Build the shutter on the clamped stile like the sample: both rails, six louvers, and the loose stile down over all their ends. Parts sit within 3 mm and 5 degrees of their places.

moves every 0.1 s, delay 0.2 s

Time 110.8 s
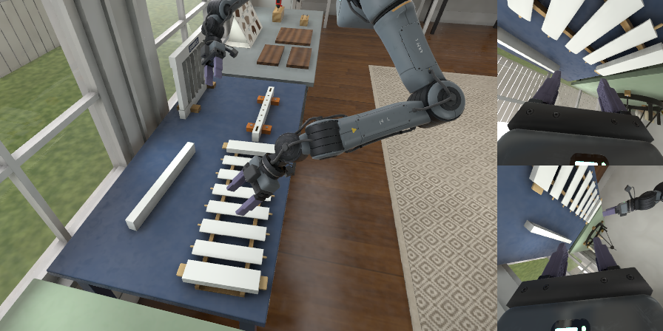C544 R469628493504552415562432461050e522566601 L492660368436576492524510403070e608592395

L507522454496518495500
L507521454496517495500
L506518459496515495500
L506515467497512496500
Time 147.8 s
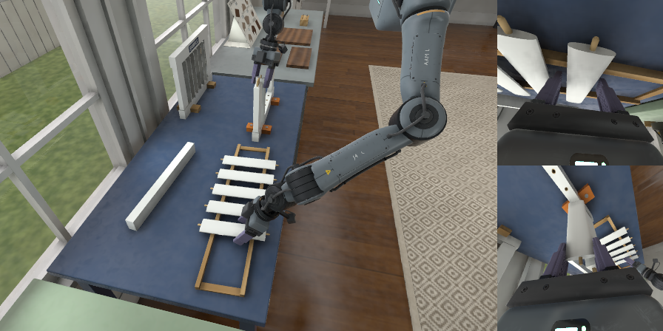C544 R511641510479594473579500439047e546543593 L494691376449585509484500401056e595597385

L500500500500500500490
R500500500 L500500500500500500490
R500498500 L500498500500500500490
R500491500 L503489499
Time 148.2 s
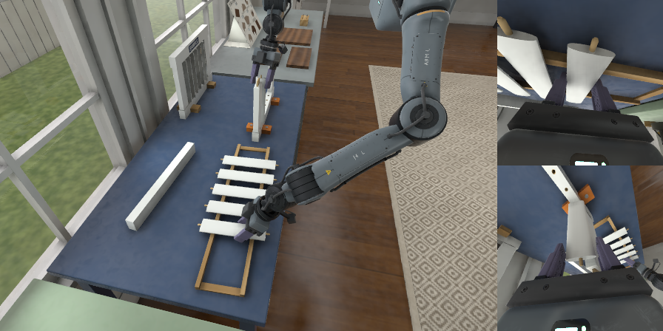C544 R511641510479594473579500439058e546544593 L494691376449585509484500401046e595597385

R500482500e500486501 L506478499e506495494
R500469500e501478503 L510465503501501501500e521483486
R499461500499498500500e503475505 L513457512503503502500
R499463497495495499500 L514458527506507504500
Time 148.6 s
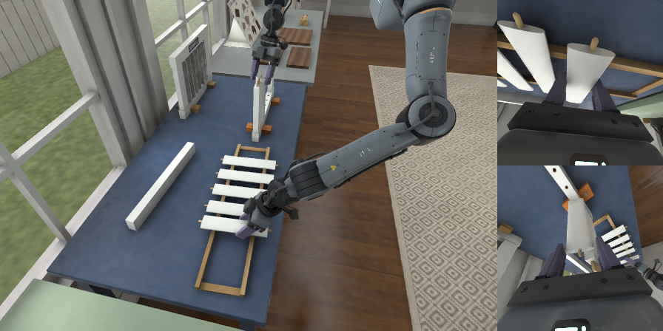C544 R511633510479594473579500439058e546538594 L496682376448585509483501401046e600593381

R498470495492491498512 L512463541509511506500
R497478496490489497500 L511470550511513507500
R497483495488488498500 L510474552512513507500
R498485494488488498500 L511475552513513507500
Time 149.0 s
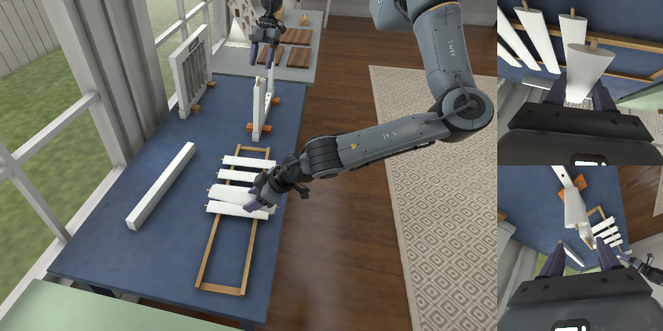C544 R511620509485591461586492449058e549533601 L502665392445579526469510405046e612588378

R498486495489488498500 L511475553513513507500
R498485495488487498500 L511475553512514508500
R497485495488488498500 L511475553512514508500
R498485495489488497500 L512474552512513507500
